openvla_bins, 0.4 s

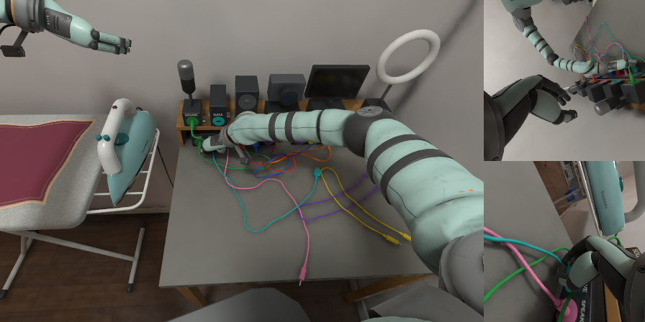R -95 -24 761, -8 31 95, -100 -4 -7, 0, tips 14 31 91, 16 46 92, 5 37 56. L -244 -232 457, 43 -23 87, -84 -44 31, 20, tips 13 -23 105, 18 -55 105, 4 -56 105. Base. Head -19 46. Camera 607, 3 -61 -79

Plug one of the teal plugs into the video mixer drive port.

128 122 135 132 125 142 0 128 128 128 128 128 128 128 128 128 128 128 128 128 128 128 64 128 128 128 128 128 128 128 128 128 128 128 128 128 128
